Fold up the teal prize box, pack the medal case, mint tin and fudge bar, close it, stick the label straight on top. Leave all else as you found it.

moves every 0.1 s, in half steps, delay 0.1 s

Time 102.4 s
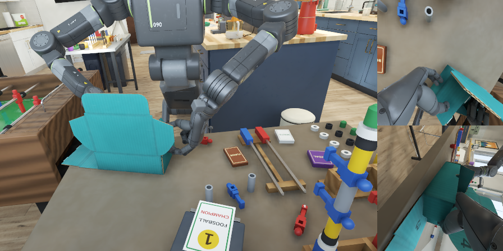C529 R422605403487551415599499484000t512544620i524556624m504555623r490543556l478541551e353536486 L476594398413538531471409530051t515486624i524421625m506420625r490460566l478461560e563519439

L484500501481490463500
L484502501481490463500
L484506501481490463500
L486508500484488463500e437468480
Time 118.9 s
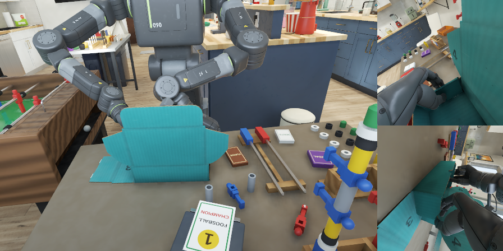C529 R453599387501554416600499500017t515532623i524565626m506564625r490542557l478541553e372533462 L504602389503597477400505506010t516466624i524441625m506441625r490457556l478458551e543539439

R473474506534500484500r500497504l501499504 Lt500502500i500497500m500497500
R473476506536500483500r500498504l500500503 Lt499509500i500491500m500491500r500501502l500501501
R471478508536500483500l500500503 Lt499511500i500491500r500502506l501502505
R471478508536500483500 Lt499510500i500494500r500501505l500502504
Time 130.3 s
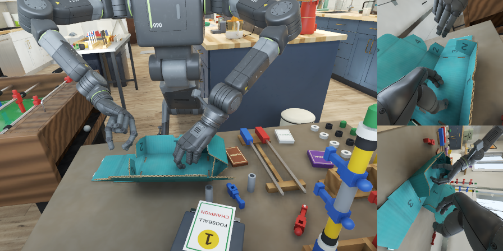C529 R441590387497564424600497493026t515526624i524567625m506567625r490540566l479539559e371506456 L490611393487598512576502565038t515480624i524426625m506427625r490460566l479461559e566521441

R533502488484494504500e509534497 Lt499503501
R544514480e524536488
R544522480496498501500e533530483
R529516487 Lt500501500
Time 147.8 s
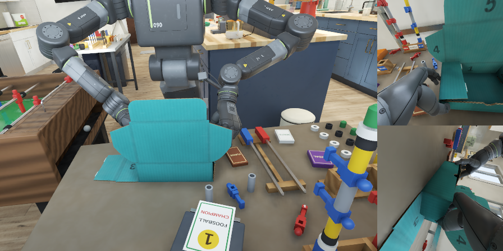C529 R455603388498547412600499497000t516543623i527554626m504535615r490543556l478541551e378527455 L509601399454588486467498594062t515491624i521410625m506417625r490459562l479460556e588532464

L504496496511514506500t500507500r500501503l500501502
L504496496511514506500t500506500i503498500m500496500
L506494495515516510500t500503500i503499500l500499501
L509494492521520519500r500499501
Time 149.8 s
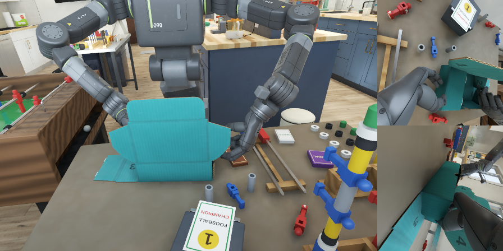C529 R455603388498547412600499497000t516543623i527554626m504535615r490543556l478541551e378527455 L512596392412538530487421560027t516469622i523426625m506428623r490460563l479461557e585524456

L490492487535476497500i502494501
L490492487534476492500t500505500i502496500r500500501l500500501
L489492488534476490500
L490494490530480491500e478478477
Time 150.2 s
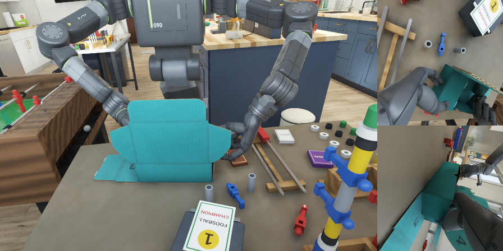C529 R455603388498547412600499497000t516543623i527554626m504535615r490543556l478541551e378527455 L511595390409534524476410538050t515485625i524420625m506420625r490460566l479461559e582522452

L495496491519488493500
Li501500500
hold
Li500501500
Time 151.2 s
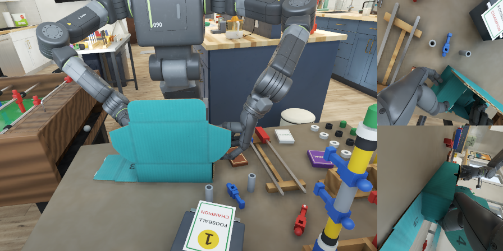C529 R455603388498547412600499497000t516543623i527554626m504535615r490543556l478541551e378527455 L510594389411542518464411528050t515486624i523420625m506420625r490460566l478461560e579518449

L480500494486492461500
L480502497486490461500
L482504498486490461500
L484506501488490461500
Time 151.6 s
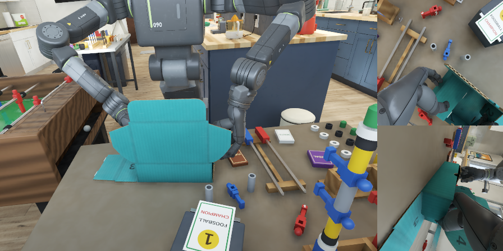C529 R455603388498547412600499497000t516543623i527554626m504535615r490543556l478541551e378527455 L507595388424565508441427533049t515486624i523421625m506421625r490460566l478461560e575508444

L484506501490488460500t500499500e455478473
L484506501490488460500e453498473
L484508501488488461500e453510476
L486510500488488461500t500494500i500503500m500503500r500500499l500500499e451518477
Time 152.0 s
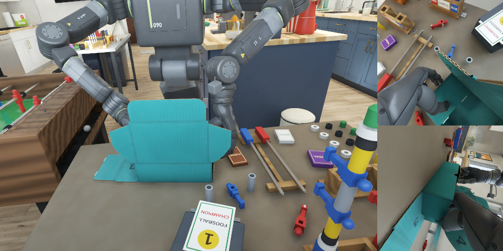C529 R455603388498547412600499497000t516543623i527554626m504535615r490543556l478541551e378527455 L505597388443582498422447533049t515485624i523421625m506421625r490460566l478461560e567504439

L489512500490486460500t500493500i500504500r500500498l500500498e441524476
L489514500491486462500t500493499m500504499r500500497l501500497e436524476
L490514498491486462500t501493499i500505499m500503499e433524478
L493514498493488463500i500505499m500503499r499499498e433528481
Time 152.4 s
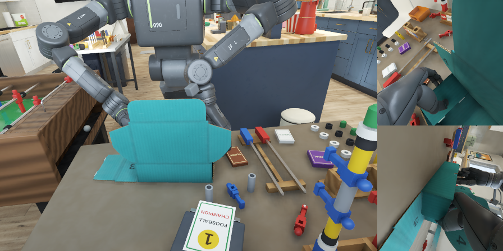C529 R455603388498547412600499497000t516543623i527554626m504535615r490543556l478541551e378527455 L504599387466593488409471528040t515480624i523423625m506425625r491460563l479461557e557507435

L496514498494488467500i500505500m500503500e441530487
L497514497495488472500i500505500e444530490
L500512497495488474500t500497500m500502500e449532493
L501512499496490476500t500496500i500504500m500502500e455528496
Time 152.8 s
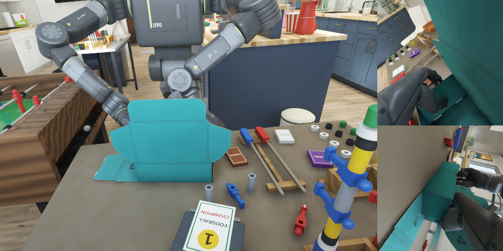C529 R455603388498547412600499497000t516543623i527554626m504535615r490543556l478541551e378527455 L504601387488597481403492522034t515477624i524427625m506428624r490459562l479461557e546512432

L504510499496492482500t500496500
L506510497498492486500t501496500i500503500m500502500
L506506497499492490500t501496499i500504499m500502500
L507506499500494492500t501495499m500503500
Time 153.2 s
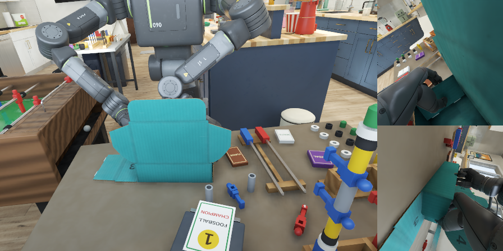C529 R454603388498547412600499497000t516543623i527554626m504535615r490543556l478541551e378527455 L505603386500598479401503517029t514475624i524430625m506430624r490459562l479461557e539516431

L507502499499494496500
L506500503498494504500l500499500
L504496504498494510500t501495499i500501500m500501500
L503496503500496508500
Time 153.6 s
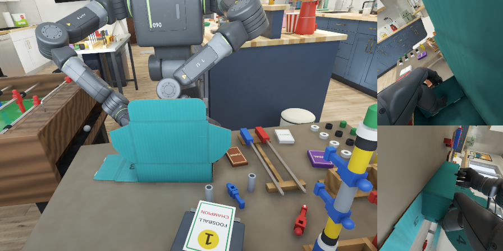C529 R454603388498547412600499497000t516543623i527554626m504535615r490543556l478541551e378527455 L506603387501598478401504513026t515474624i524433624m506433624r490459562l479460557e537517431

hold
Lt500496500i500501500m500501500
hold
Lr500500499l500500499
Lt500495499i500502500m500501500
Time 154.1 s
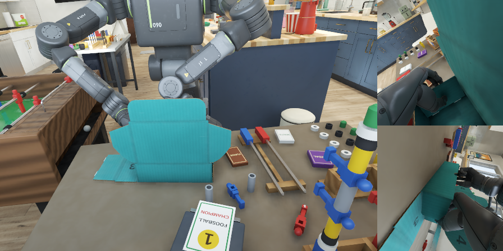C529 R454603388498547412600499497000t516543623i527554626m504535615r490543556l478541551e378527455 L506603387499597478401502511023t515472624i524433624m506434624r490459562l479460557e539516431

hold
Lm500502500
Lt500495499i499502500
Lt500494499i499503500
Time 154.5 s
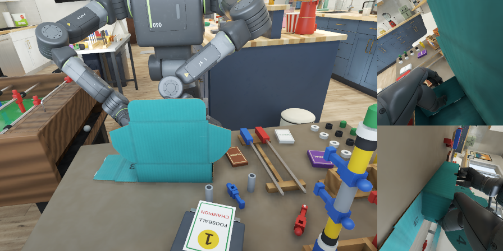C529 R454603388498547412600499497000t516543623i527554626m504535615r490543556l478541551e378527455 L506603387499598478401502511022t515472624i524434625m506435624r490459561l478460556e539516431

Lt500492498m500502499r500499499l501500499
Lt501491498i500504499m500503499
Lt501491498i500505499m500504499
Lt501491498i500506499m500504499
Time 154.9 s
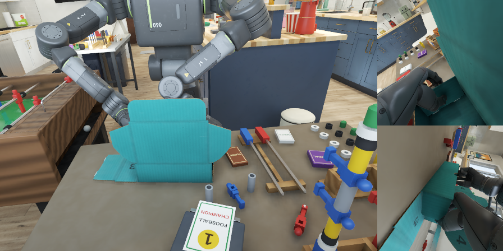C529 R455603388498547412600499497000t516543623i527554626m504535615r490543556l478541551e378527455 L506603387499597478401502511019t515469623i523435625m506436624r490459561l479460555e539516431

Lt500491498i499506499m500505499r500500499
Lt500490497i499507498m500506498l500500499
Lt501489497i499508498m500506498
Lt501489497i499508498m500507498r500499499l500499499
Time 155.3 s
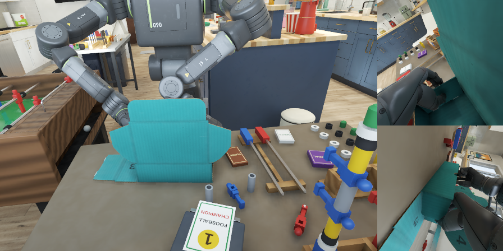C529 R455603388498547412600499497000t516543623i527554626m504535615r490543556l478541551e378527455 L506603387499597478401502511012t515465623i523437625m506438624r490459560l479460554e539516431

Lt501489497i499508498
Lt501488496i499509497m500508497
Lt501487495i499510497m500508497
L499500499500500503500t501485495i498511497m499509497
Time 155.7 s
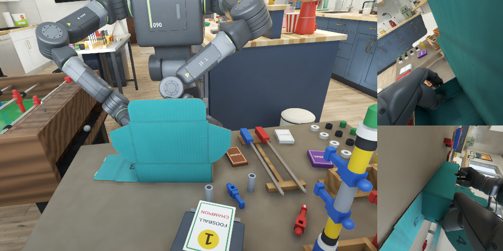C529 R455603388498547412600499497000t516543623i527554626m504535615r490543556l478541551e378527455 L506603387499598478401502511008t516463623i524439625m506440624r490458559l478459554e539516431

L501500499501502516500t501484494i498511496m499509496
L504500499502506526500t502483493i498511496m499509496
L507502499503508533500t502482493i498512496m500510496r500500499
L506504500503508533500t502481492l500500499
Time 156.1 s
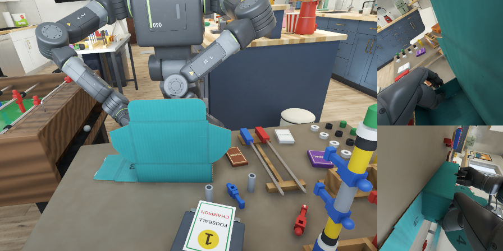C529 R455603388498547412600499497000t516543623i527554626m504535615r490543556l478541551e378527455 L507603387491597478401494512007t515463623i523441624m506441624r490458559l478459554e544516432

L503512500504506524500t503479491
L497518500502504514500t503477490i499511496m499509496r500500499
L493520501500500497500t503475489e483506497
L490518501499496484500
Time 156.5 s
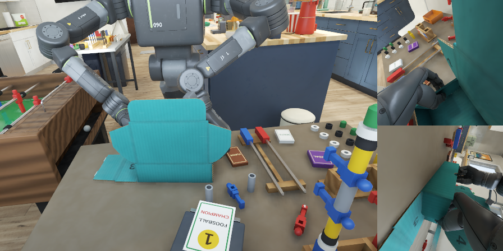C529 R455603388498547412600499497000t516543623i527554626m504536615r490543556l478541551e378527455 L507603387475595480404478516007t515464623i523442624m506443623r490458558l478459553e553515434

L487518501499496476500t503473488i498511496m499510496r500499499l501500499
L487520501499494473500
L489520503499494473500t503473487i497513495m500511495
L490520501499494473500t504472487m500512495r500500499l500499499
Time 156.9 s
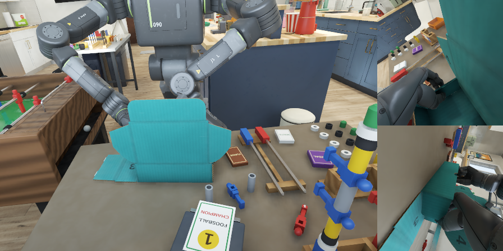C529 R454603388498547412600499497000t516543623i527554626m504536615r490543556l478541551e379527455 L507603387489597477401491513005t515462623i524442624m505442623r490457557l479459552e545516432

L490522501499494473500
L490524501501494475500e445542503
L493528501501496477500e457544507
R501520504 L496530501502496484500e463538507
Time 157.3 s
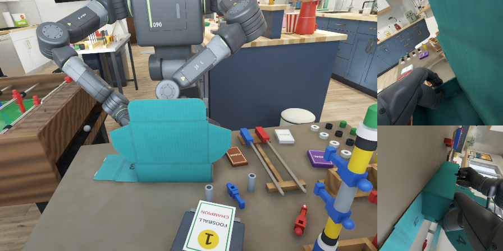C529 R454603388498547412600499497000t516543623i527554626m504536615r490543556l478541551e379527455 L506604387507597476401509509004t515460622i523440625m506441624r490457556l478458551e535519431

L497530500502498493500
hold
hold
hold
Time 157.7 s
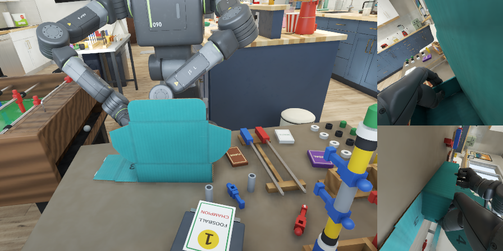C529 R454603388498547412600499497000t516543623i527554626m504536615r490543556l478541551e379527455 L506604387515596476402517507003t515458622i523440625m506441624r490457556l478458551e531522432

L499530501t503480490i498514495m500513494
Lt502486494i499511497m500510496e497524506
Lt502490496i499509497m500507497
Lt501493498i500507498m499506498
L499528501500500500500t501495498i500506498m499505498
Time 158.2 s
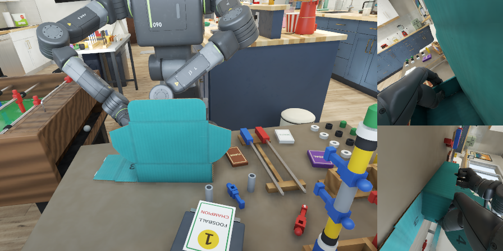C529 R454603388498547412600499497000t516543623i527554626m504536615r490543556l478541551e379528455 L506604387515596476402517507003t516458621i523440625m506440624r490457556l478458551e531523432

Lt501497499i500505499m500504499
Lt500497499
Lt500498500i499504499m500503499
Lt500498500
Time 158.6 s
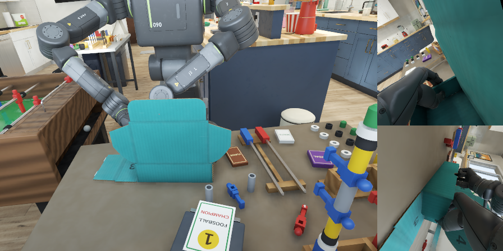C529 R454603388498547412600499497000t516543623i527554626m504536615r490543556l478541551e379527455 L506604387515596477402517508005t516460622i524439625m506440624r490457555l478458551e531523432

Lt500498500
L496526501t500498499
Li499503499
Lt500499499m500502499
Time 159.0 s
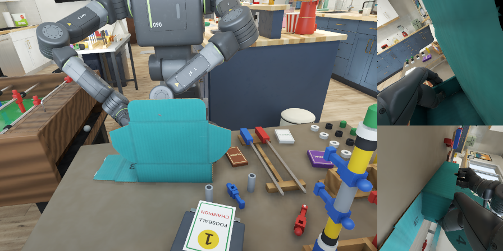C529 R454603388498547412600499497000t516543623i527554626m504536615r490543556l478541551e379527455 L506604387515596477402517508006t516461623i524440625m506440624r490457555l478458551e531523432

hold
L494528500i500503499
L493528501t500499500i500502499m500502500r500500501
Li500501500m500501500
Lt500501500i500499500m500499500
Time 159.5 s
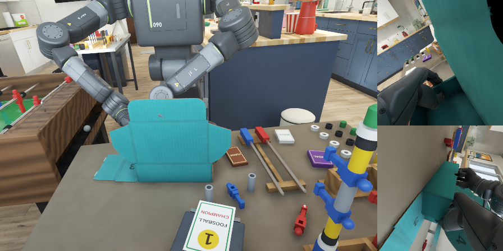C529 R454603388498547412600499497000t516543623i527554626m504536615r490543556l478541551e379527455 L506605387515596477402517508007t516461622i523439625m506440624r490456555l478458551e531524432

L493530501
hold
hold
Lm500501500
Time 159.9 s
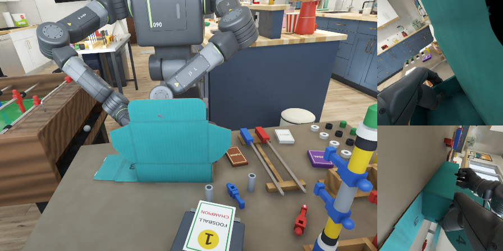C529 R454603388498547412600499497000t516543623i527554626m504536615r490543556l478541551e379527455 L506605387515596478402517508009t516462622i524438625m506439624r490456555l478458551e531524432

Lt500499500i499501500
Lr500501500
Li499502500
Lm500501499
Lt500499500m500502499
L490528501i500502499
L487528501t500502501i501502500m500499501r500502502l500501502
L484530501t499506502m500500501r500504509l501502506
L483530502t499506502i501501500m500499501r500504514l501503509
L483532502t500503501i500503499m500502500r500502509l500501504
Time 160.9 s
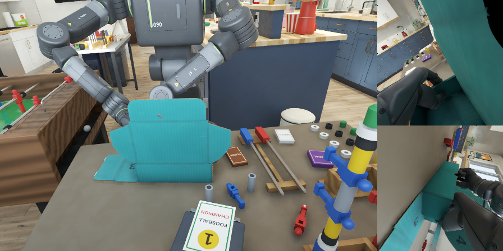C529 R455603388498547412600499497000t516543623i527554626m504536615r490543556l478541551e379527455 L506604387515596478402517508011t515464623i524437626m507438625r490457556l478459553e531524432

L484534501r500501507l500500502
Li499508498m499506498r500500507l500500502
L487534501i499509497m499508497l501500502
Li499510497m499509497r500500508
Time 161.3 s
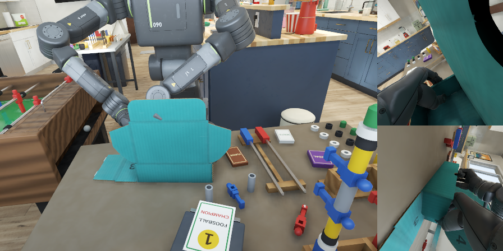C529 R454603388498547412600499497000t516543623i527554626m504536615r490543556l478541551e379527455 L504604387516596479402518507019t515467624i524433627m507434627r490460562l478461558e529524432

Li499512496m500510496r500500508
Li498513496m500511496r500500509
L490532501t500502500i498512496m500510496r500500509
L494520500i498513496m500510495
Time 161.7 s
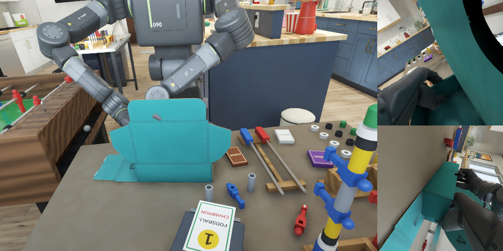C529 R454603388498547412600499497000t516543623i527554626m504536615r490543556l478541551e379528455 L504604387517596479402519507019t515467624i525433627m506434627r490460564l479461560e528524432

L499508501t500504500i498512496m499509495r500499509
L501496501494504508500i498512495m499509494r500498508
L506488503493504510500t500503500
L505488506494504514500t500503500i499509495m500506495
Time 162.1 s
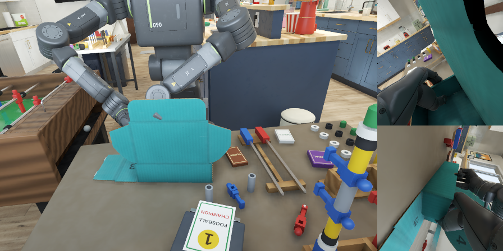C529 R455603388498547412600499497000t516543623i527554626m504535615r490543556l478541551e378527455 L505603387515597479402517507021t515471624i524434626m506434626r490462569l479461560e530523432

L505488506497504517500i499507497m500504497r500498502
Li499505498m500502498r499498501
L499494501i499503499m500500499
Li499502500m500499501r500501497
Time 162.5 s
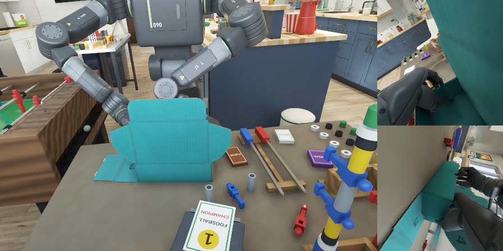C529 R455603388498547412600499497000t516543623i527554626m504535615r490543556l478541551e378527455 L506602388506597477401508509020t515473624i523438623m506439622r490459573l479460560e538521432

Li500501500m500498502r500501496
Lt500498500i500499501m500496502r501501494
L500500500500500503500t500495500i500498501
L501500501t501490498i500500501m500500501r500500497l500500498
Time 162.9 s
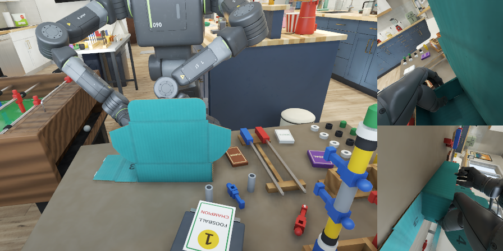C529 R454603388498547412600499497000t516543623i527554626m504535615r490543556l478541551e378527455 L506602388506597477401508509022t515473624i523436624m506436624r490459569l479460560e538521432

L504500504500500506500t501487496i500503499m500504499r500500497
L504500504501502507500t501485495i500507498m500507498r500500497l501500497
L506500503501502507500t501492498i500505499m500504499r500500497
L504502504501500507500t500491498i499505499m500504499r500500497l501500498
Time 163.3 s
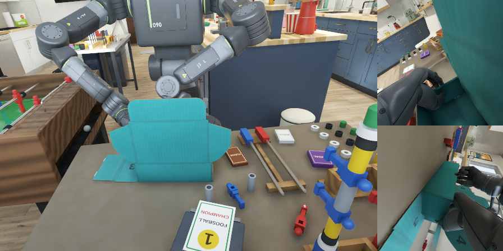C529 R454603388498547412600499497000t516543623i527554626m504535615r490543556l478541551e378527455 L506601389502597477401505510010t516462622i523437624m506437624r490460564l479460557e540520432

L504500504t500492497i499505499r500500497l500500498
Lt500490497i499506499m500505499r500500497l500500498
Li499506499r500500497l500500498
Li499506498m500505499r500500497l500499498
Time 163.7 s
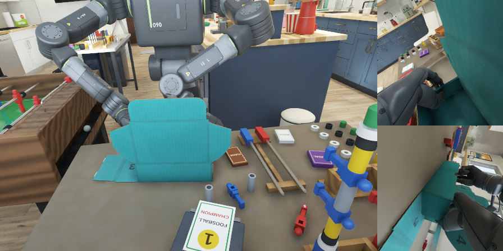C529 R455603388498547412600499497000t516543623i527554626m504535615r490543556l478541551e378527455 L506602389499597477400502510006t516460622i523438625m506439623r490460561l479460555e543520433

Lt500490496i499507498m499505498l500499498
Lr500499498l500499498
hold
Lr499499498l500499499
Lm500505499r499499499
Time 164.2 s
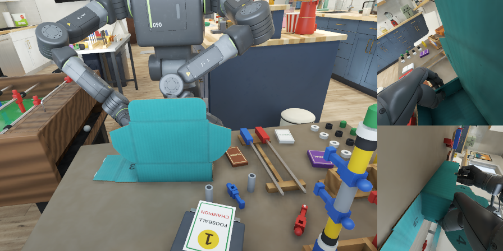C529 R455603388498547412600499497000t516543623i527554626m504535615r490543556l478541551e378527455 L506602389500597477400502510005t516460622i523440625m506440624r490459557l479459551e543520433

hold
L499500501500500494500
L497500500499498487500t500489496r500498499
L496502501499496479500e453504494
L496500501498494474500
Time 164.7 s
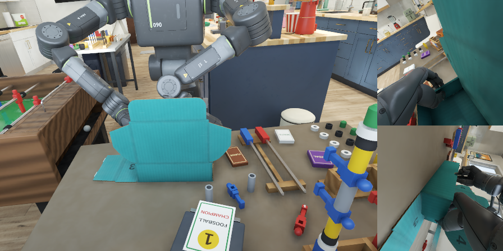C529 R455603388498547412600499497000t516543623i527554626m504535615r490543556l478541551e378527455 L506602389505597477401507509005t516460622i523440625m506441624r490457556l478458551e541521432

L496500501498494474500
L496500501496494476500
L497504500496494479500
L499510499498496486500i499508497m500506497
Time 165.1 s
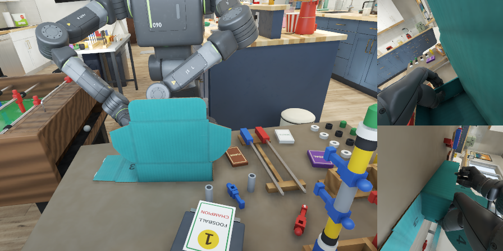C529 R455603388498547412600499497000t516543623i527554626m504535615r490543556l478541551e378527455 L506602390521595476403523505004t516459622i523439625m506440625r490457556l478458551e531522432

L500518500499498493500
L501524499
L501530499
L504536499t500493498m499508497
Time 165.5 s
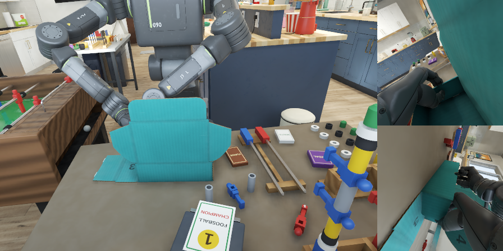C529 R454603388498547412600499497000t516543623i527554626m504535615r490543556l478541551e378527455 L506603390527593475404528503004t516458621i523438625m506439624r490457556l478458551e526525433

L503532500
Lt501491497i499508498m500507498
hold
hold
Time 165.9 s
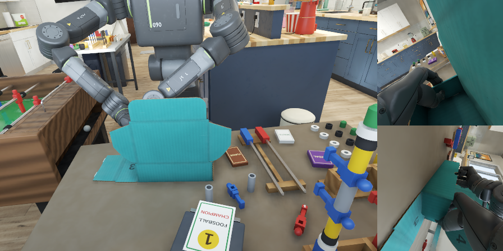C529 R454603388498547412600499497000t516543623i527554626m504535615r490543556l478541551e379527455 L506604389528593475404529503004t516458622i524438625m506439625r490456556l478458551e525526433

hold
hold
R501514504
R501506504
R503500503
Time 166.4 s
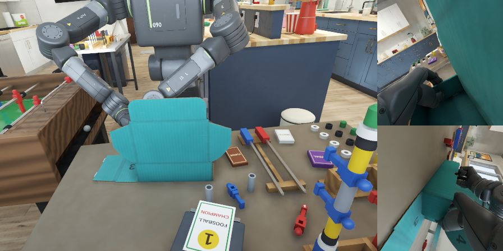C529 R454603388498547412600499497000t516543623i528554626m504536615r490543556l478541551e379527455 L506604390527593476404529503004t516457621i524438625m507439625r490456556l478458551e525526433

R504496504
R506496503
hold
R506498500
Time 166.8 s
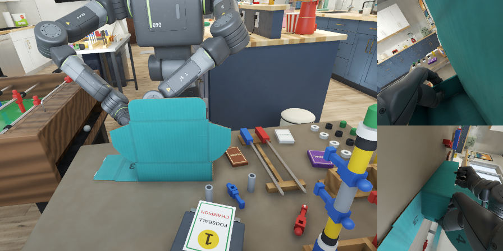C529 R454602388498548412600499497000t517543623i528554626m504537616r490543556l478541551e378526455 L506604390527593476404529503004t516457621i524438625m507439625r490456556l478458551e525526433

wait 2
L504518499
L504508499
R504498499496498501500 L504506499499500501500
R503496497491498503500
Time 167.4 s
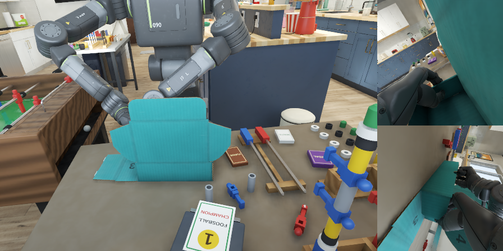C529 R454602388498548412600499497000t517543623i528554626m504537616r490543556l478541551e378526455 L506604390527593476404528504004t516457621i524438625m507439625r490456556l478458551e526526433

R503496497489500503500 L503508500
R504496496489500503500
R503498497
R503498497496500501500
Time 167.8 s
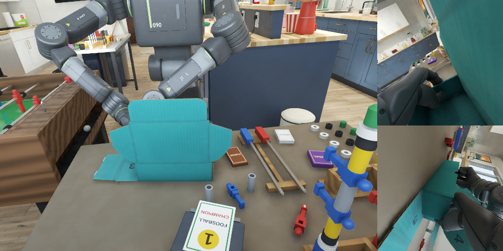C529 R454602388498543410600500497000t517543623i528554626m504537616r490543556l478541551e378528455 L506604389527593476404529503004t516457622i524438625m507439625r490456556l478458551e526526433

hold
Rt502530483i491480491
hold
hold
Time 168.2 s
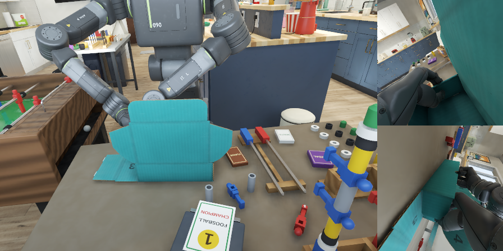C529 R454602387498542409600499497000t517543623i527555626m504537616r490543556l478541551e378528456 L506604389527593476404529503004t516457622i524438625m507439625r490456556l478458551e526526433

Rt502529485i494476490m501501502
hold
hold
Rt501526486i493478491m499500500
